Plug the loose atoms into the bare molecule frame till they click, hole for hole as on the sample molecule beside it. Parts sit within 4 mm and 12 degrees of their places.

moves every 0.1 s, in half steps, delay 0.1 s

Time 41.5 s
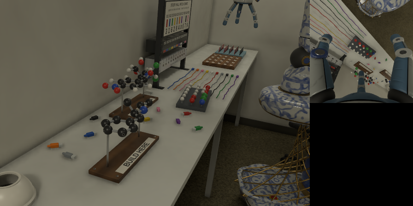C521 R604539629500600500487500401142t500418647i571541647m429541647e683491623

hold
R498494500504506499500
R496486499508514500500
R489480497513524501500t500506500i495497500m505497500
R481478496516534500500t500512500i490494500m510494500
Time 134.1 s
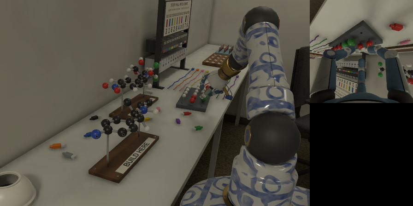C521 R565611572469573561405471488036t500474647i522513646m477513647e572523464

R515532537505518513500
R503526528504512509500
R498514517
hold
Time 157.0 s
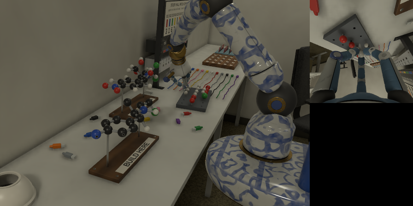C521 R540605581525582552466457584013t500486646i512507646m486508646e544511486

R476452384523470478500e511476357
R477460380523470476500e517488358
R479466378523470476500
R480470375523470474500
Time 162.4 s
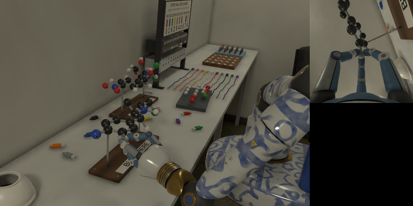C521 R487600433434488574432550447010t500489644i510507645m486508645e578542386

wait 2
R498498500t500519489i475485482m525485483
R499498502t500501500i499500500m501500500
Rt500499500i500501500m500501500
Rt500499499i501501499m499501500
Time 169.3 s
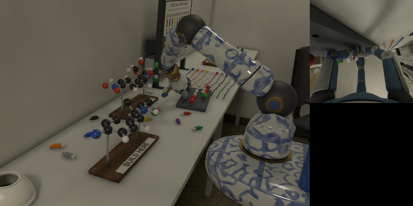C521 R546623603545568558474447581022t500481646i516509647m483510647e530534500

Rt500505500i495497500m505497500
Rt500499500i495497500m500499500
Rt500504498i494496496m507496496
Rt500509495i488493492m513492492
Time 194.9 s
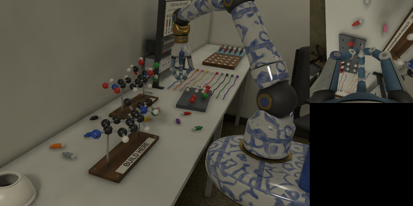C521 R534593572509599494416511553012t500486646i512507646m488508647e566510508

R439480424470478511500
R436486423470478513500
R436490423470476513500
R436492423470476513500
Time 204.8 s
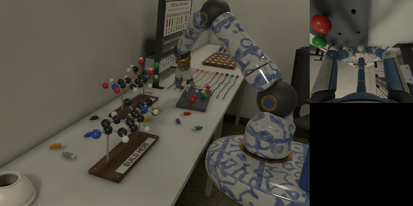C521 R548617611522580556435470570027t500479646i518511646m481511646e549521510

R507522513
R507520513
R505514511
R502508508
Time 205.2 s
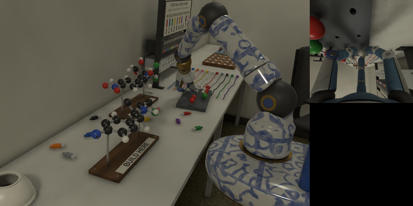C521 R550621613523580556435470570027t500479646i518511646m481511646e549524513

R501504504
R502502501
Ri499499500m501499500
Rt500504500i496498500m504498500
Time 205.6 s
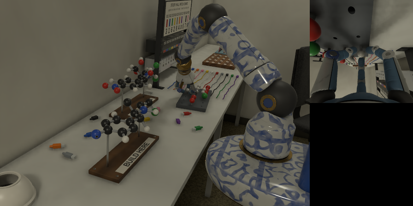C521 R550623614522580556435469570027t500479646i518511646m481511646e549526514

hold
Ri496498500m504498500
Rt500504500i496498500m504497500
Ri496498500m504497500
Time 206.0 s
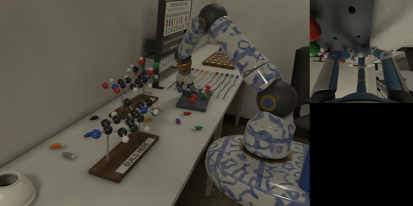C521 R550623614522580556435469570018t500483646i514508647m485509647e549526514

Rt500504501i496497500m500499500
Rt500502499i496497498m505497498
Rt500507496i490494494m512494493
Rt500509495i488493492m514492492
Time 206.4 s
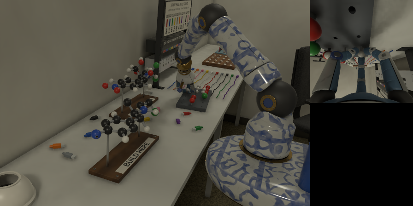C521 R550622614522580556435469570015t500484647i512507647m486508647e549526514

Rt500508495i489494493m512493493
Rt500508496i490494494m511494494
hold
hold
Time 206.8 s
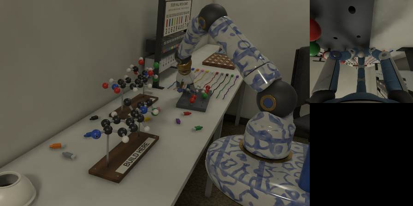C521 R550623614522580556435469570013t500485646i512507646m487507646e549526514

R500488498
R500476498500500498500
R497464497499496496500
R494456493498492492500
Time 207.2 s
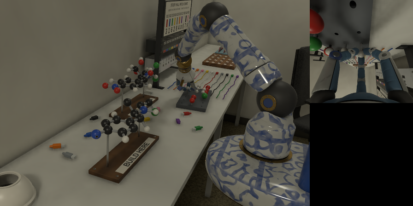C521 R550619614523580556434470569013t500485646i512507646m487507646e550524513

R484444477498484484500
R472436459498478476500
R457434440499472471500i489494494
R447436426498470467500t500510496i488493493m513493493
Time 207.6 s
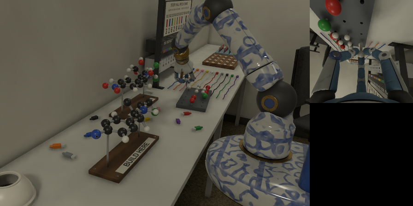C521 R545606607526577558422481560013t500485646i512507646m487507646e550518506

R439440418496470466500t500511495i486492492m515492492
R434444413496470466500t500512494i485492491m515491491e501468436
R430450408496470466500
R428452404496470466500
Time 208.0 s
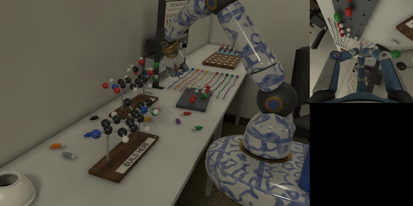C521 R532593589529572563408503539013t500485646i512507646m487507646e549509491

R425454403496470466500
R425458401494472466500
R427462400494472466500
R426466398494472466500
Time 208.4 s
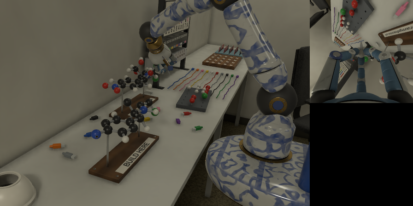C521 R516583568531566568405528516013t500485646i512507646m487507646e550505479

R426468397494474466500
R426470397496474466500
R427476394496472466500
R429480394494472466500
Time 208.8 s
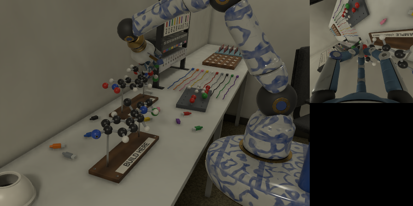C521 R500576546533561572414551495013t500485646i512507646m487507646e547505470

R431482391494472466500
R434486388496472466500
R438492387496474466500
R442498386496474466500
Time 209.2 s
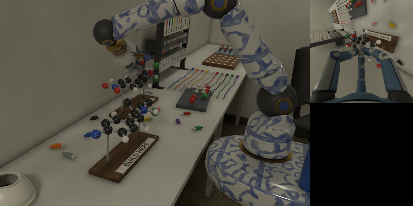C521 R485572521531555577433571476013t500485646i512507646m487507646e541509462

R448506385495472464500
R456514385495472464500
R464524385495472464500i486491491
R475532387497474464500
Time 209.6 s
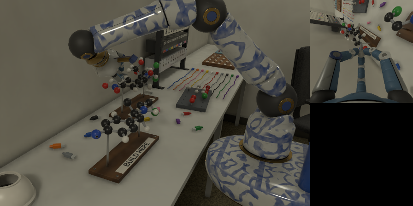C521 R473574496529550582462584462013t500485646i512507646m487507646e533517452

R487542396498476467500
R497548410497478472500
R507546428498482476500t500509495i488492493m513493493
R514542445499486480500t500508497i491494495m511495495
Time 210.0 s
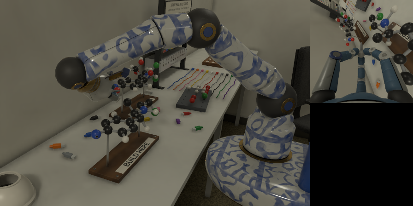C521 R471583474525545586490589456013t500485646i512507646m487507646e528526442

R515536461498490484500t500508496
R517528475499492488500
R510514489
hold
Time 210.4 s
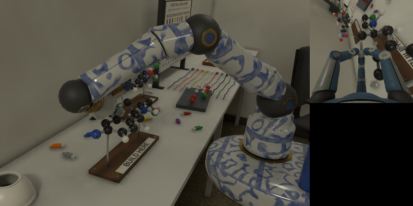C521 R474590467523542588504590456013t500485646i512507646m487508646e528529437

R500500500
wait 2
R503498505499500502500
R506498509497500503500
R508498506
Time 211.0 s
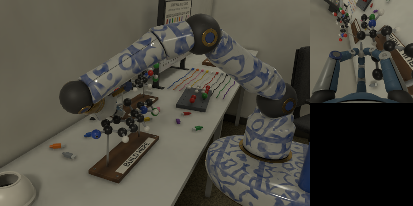C521 R474590467523543587503589455013t500485646i512507646m488508646e528528437

R505500505m510493494
R505500505
R506500507
R505500505
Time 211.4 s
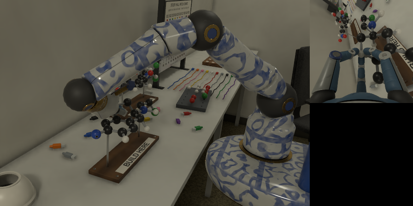C521 R476590468523544587503589454013t500485646i512507646m487507646e529526438

R503500505
R503498503
hold
hold
